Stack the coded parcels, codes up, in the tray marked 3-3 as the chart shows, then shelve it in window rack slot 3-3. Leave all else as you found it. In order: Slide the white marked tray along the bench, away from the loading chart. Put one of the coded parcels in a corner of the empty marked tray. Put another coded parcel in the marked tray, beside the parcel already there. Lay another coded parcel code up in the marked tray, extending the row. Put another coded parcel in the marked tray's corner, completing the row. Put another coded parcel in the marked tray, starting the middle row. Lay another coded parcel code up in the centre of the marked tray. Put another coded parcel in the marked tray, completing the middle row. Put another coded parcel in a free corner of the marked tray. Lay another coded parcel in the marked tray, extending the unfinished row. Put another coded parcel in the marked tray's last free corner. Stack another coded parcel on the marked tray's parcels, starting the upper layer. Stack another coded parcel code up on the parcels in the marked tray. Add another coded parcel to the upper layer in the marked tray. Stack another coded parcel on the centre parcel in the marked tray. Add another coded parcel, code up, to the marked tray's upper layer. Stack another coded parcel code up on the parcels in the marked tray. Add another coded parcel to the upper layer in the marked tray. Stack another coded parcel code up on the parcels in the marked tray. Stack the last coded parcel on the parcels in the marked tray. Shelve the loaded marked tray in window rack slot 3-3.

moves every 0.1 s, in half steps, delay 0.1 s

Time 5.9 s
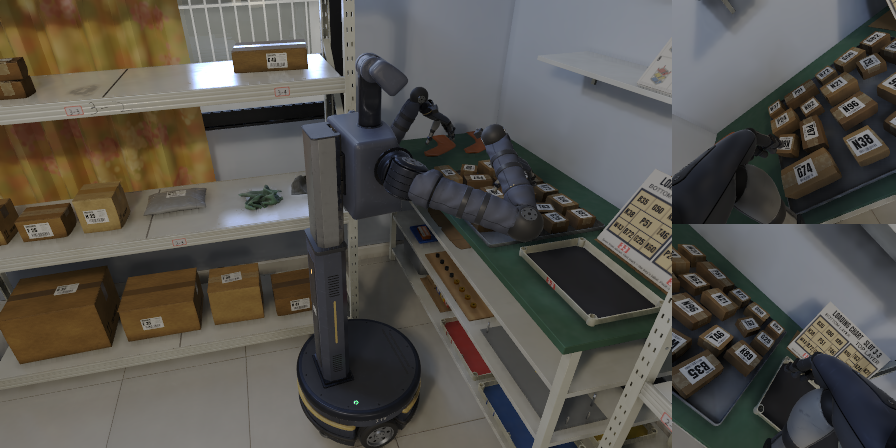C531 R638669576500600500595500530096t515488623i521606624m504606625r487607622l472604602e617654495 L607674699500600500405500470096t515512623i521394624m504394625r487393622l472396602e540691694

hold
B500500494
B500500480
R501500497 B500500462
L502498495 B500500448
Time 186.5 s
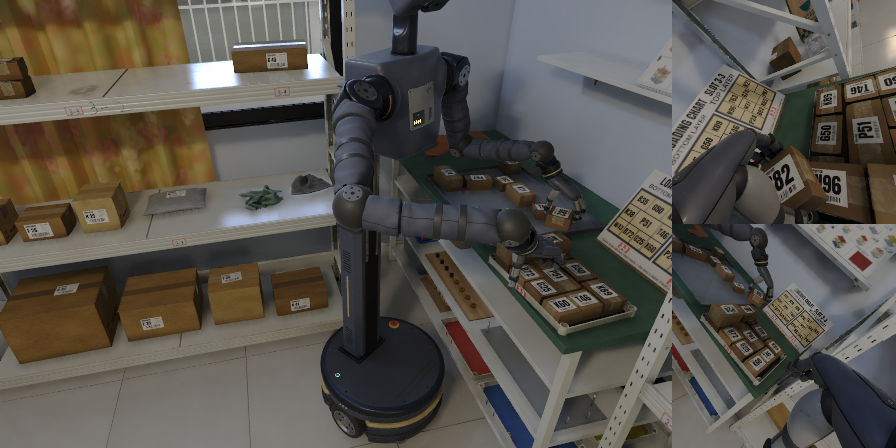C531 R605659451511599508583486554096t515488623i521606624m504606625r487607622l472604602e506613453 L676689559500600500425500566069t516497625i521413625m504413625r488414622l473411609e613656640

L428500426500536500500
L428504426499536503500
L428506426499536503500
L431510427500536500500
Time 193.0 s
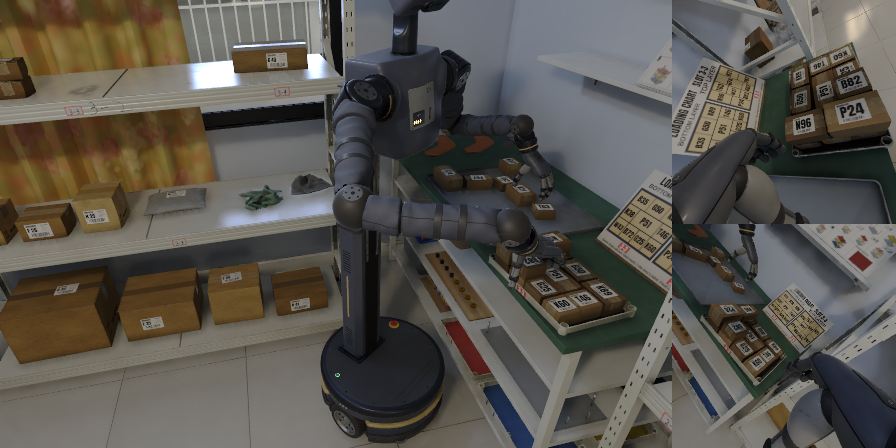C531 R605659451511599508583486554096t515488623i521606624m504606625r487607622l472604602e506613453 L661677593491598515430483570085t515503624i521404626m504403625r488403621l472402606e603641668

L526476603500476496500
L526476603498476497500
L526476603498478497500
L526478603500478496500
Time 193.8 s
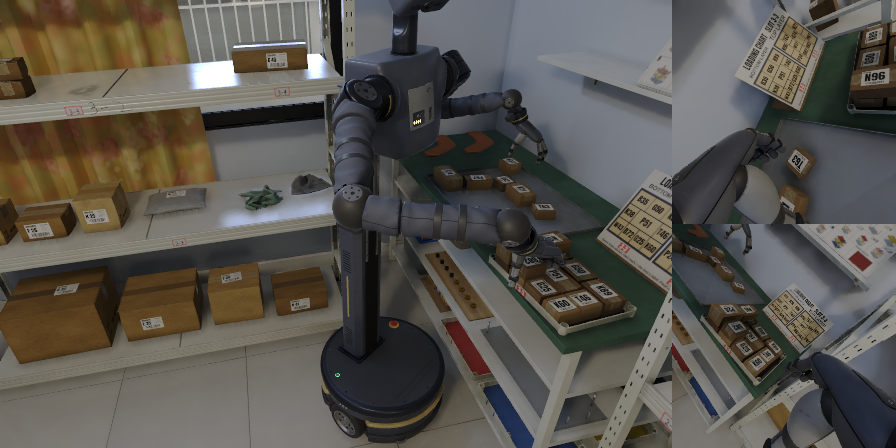C531 R605659451511599508583486554096t515488623i521606624m504606625r487607622l472604602e506613453 L672667638492599509410489541085t515503624i521404626m504403625r488403621l472402606e584632677

L526480603500476496500
L526480603500476496500
L526480603498478497500
L526480603498478497500
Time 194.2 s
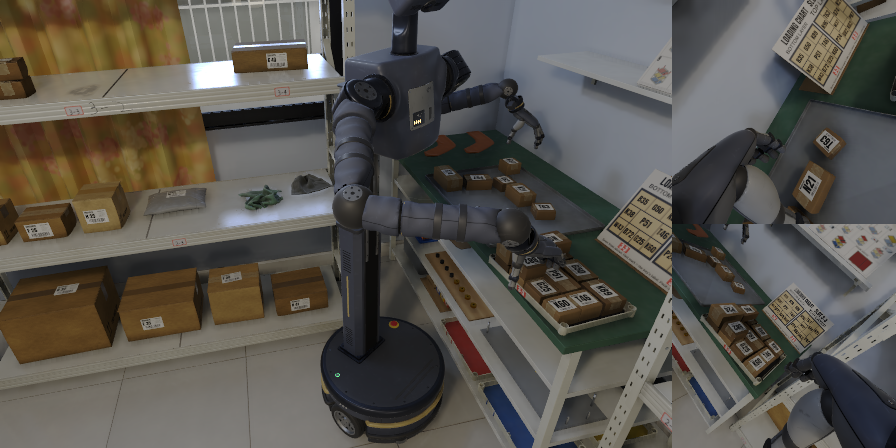C531 R605659451511599508583486554096t515488623i521606624m504606625r487607622l472604602e506613453 L678662661493600506403492525085t515503624i521404626m504403625r488403621l472402606e583630679

L526482603500476496500
L526482603500476496500
L526484603498478497500
L526484603498478497500
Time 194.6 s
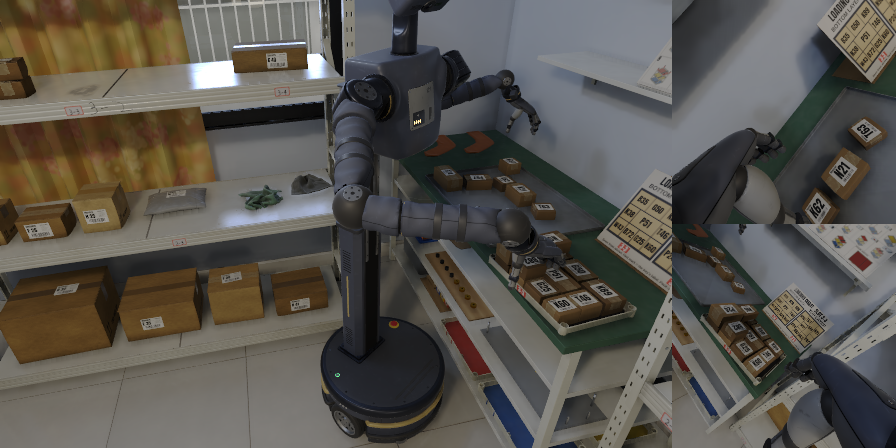C531 R605659451511599508583486554096t515488623i521606624m504606625r487607622l472604602e506613453 L683658681495600503401495509085t515503624i521404626m504403625r488403621l472402606e585628680

L526486603500476496500
L526488603500476496500
L526488598500478496500
L523490588501480497500
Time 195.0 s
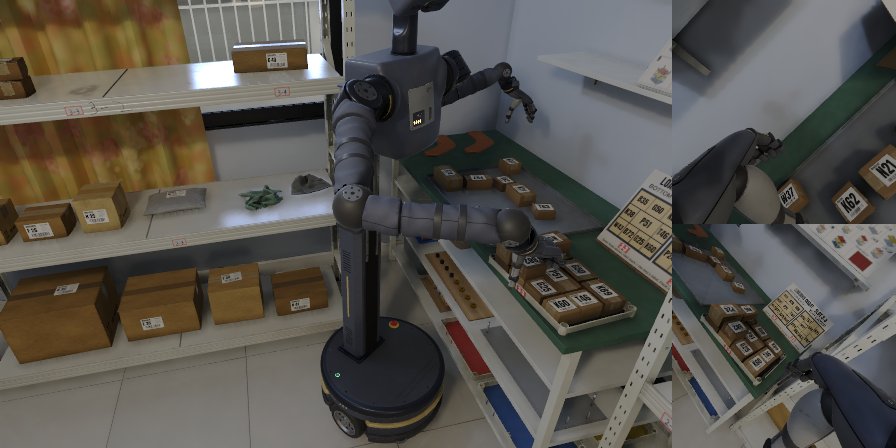C531 R605659451511599508583486554096t515488623i521606624m504606625r487607622l472604602e506613453 L690655707498600500401498489085t515503624i521404626m504403625r488403621l472402606e595624683

L518494568501484497500
L512496546501488497500
L507498524
hold
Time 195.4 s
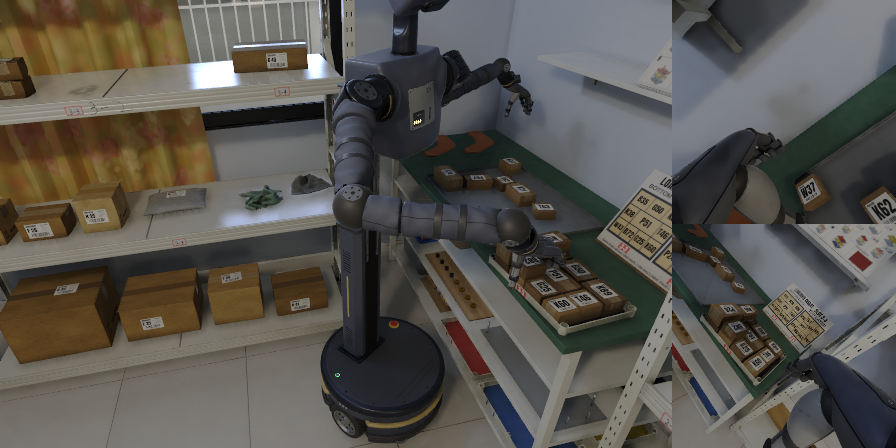C531 R605659451511599508583486554096t515488623i521606624m504606625r487607622l472604602e506613453 L693654721500600499402500479085t515503624i521404626m504403625r488403621l472402606e600621684

hold
hold
hold
R500504500 L500506500
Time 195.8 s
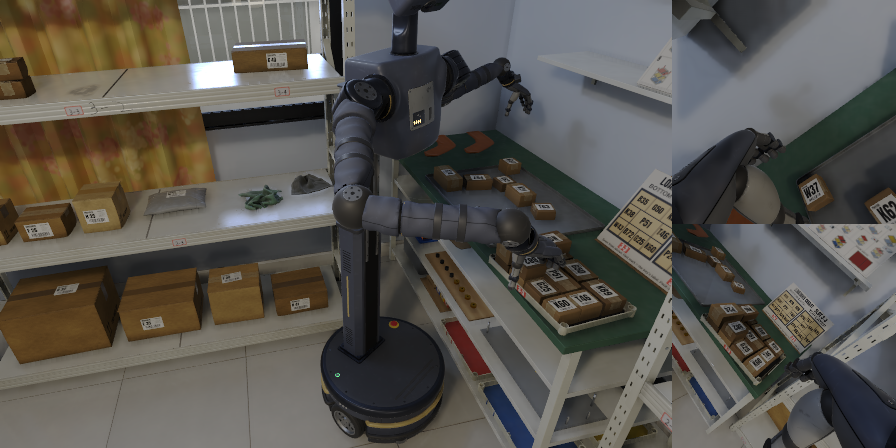C531 R605659451511599508583486554096t515488623i521606624m504606625r487607622l472604602e506613453 L693654721500600500402500479085t515503624i521404626m504403625r488403621l472402606e600621684

R500514500e500516500 L500514500e498512501
R500526500e500528500 L498526501e499526503
R500536500e500536500 L500534500e498536501
R500542500e500540500 L500542500e500540500
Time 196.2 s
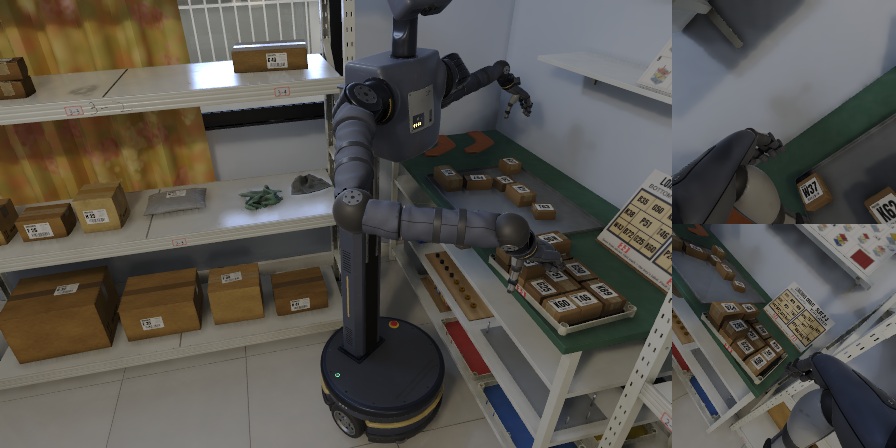C531 R605664451511599508583486554096t515488623i521606624m504606625r487607622l472604602e506619453 L693658721500600500402500479085t515503624i521404626m504403625r488403621l472402606e600626684

R500552500e501546502 L500550500e499544498
R500550500e501544502 L500548500e499544498
R500542500e500540500 L500542500e500542500
R500538500e500540500 L500540500e500542500
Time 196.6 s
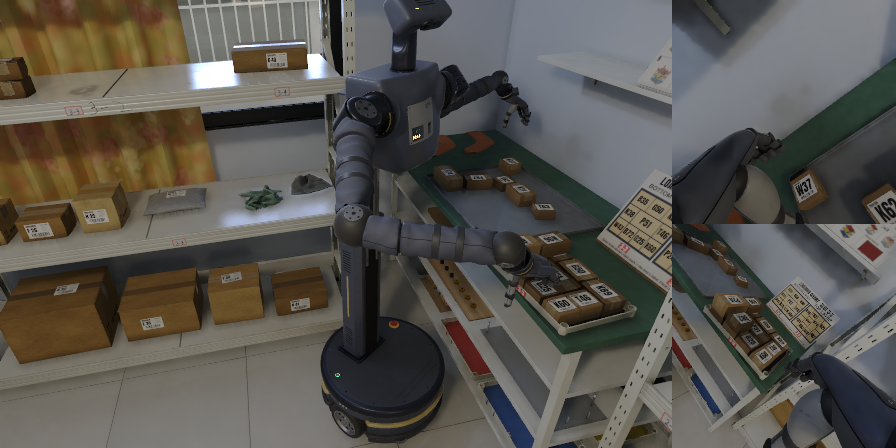C531 R605674451511599508583486554096t515488623i521606624m504606625r487607622l472604602e506626453 L693668721500600500402500479085t515503624i521404626m504403625r488403621l472402606e600633683

R499538498e500542500 L498540501e500542500
R500540500e500542500 L500540500e500540500
R500542500e500542500 L500540500e500540500
R498540501e500540500 L500538500e500540500
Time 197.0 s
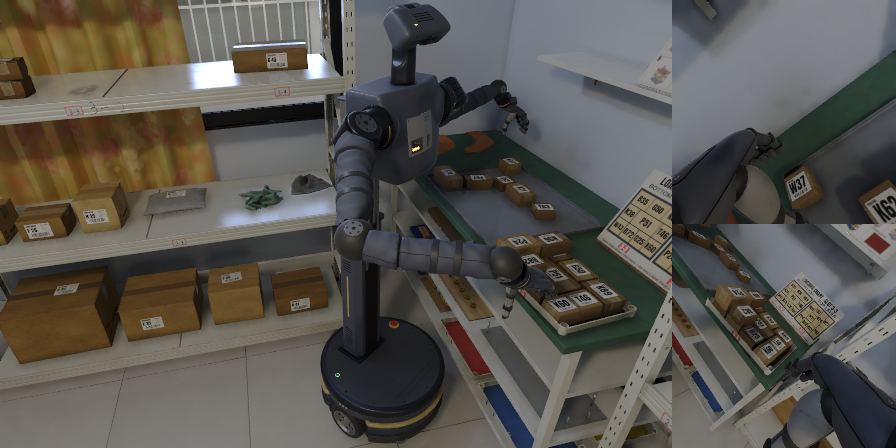C531 R605684451511599508583486554096t515488623i521606624m504606625r487607622l472604602e506638453 L693678721500600500402500479085t515503624i521404626m504403625r488403621l472402606e600645683

R500540500e500540500 L500538500e500540500
R500540500e500540500 L499540498e500540500
R500538500e500538500 L499538498e500540500
R500538500e500538500 L500538500e500538500
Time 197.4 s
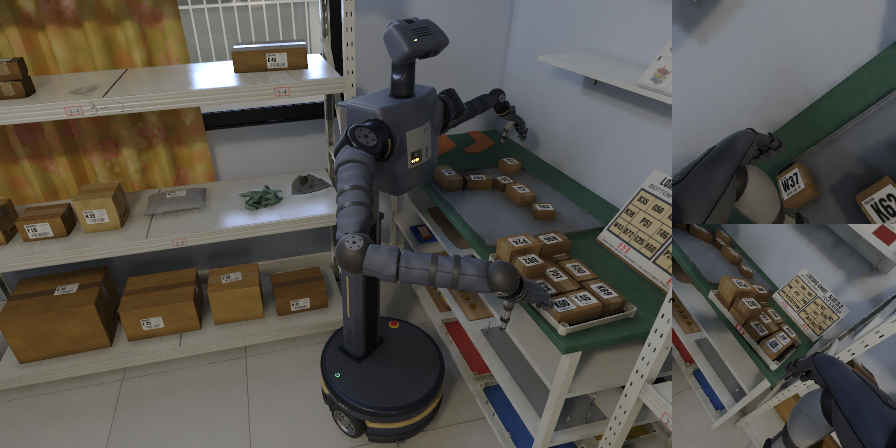C531 R605693451511599508583486554096t515488623i521606624m504606625r487607622l472604602e506647453 L693687721500600500402500479085t515503624i521404626m504403625r488403621l472402606e600654683

R500538500e500538500 L500538500e500538500
R500536500e500538500 L500536500e500538500
R500536500e500538500 L500538500e500538500
R499536498e500538500 L500538500e500538500
